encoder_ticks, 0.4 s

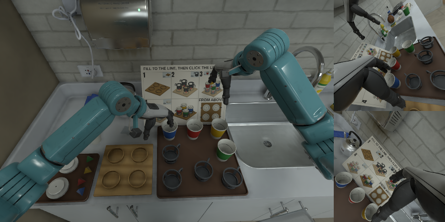R joints 38 38 -19 114 36 -98 29, 491 -284 310, 0 0 -100, 100 0 0, 96, tips 15 -12 123, 21 106 124, 4 106 125. L joints 49 9 -55 91 49 -74 -5, 439 -58 211, 0 1 -100, -41 91 1, 88, tips 15 4 125, 24 -99 126, 7 -99 126. Torso joints 519. Base. Head -12 47. Camera 97 -16 676, 67 -14 -73, -21 -98 0
2482,2486,1830,3345,2462,937,2382,96,15,-12,123,21,106,124,4,106,125,2600,2150,1422,3087,2601,1204,1986,88,15,4,125,24,-99,126,7,-99,126,519,0,0,2048,1911,2583

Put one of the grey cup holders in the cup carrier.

2482,2486,1831,3345,2462,937,2382,96,15,-12,123,21,106,124,4,106,125,2600,2059,1370,2839,2749,1304,1622,90,15,5,125,24,-99,126,7,-100,125,519,0,0,2048,1911,2582
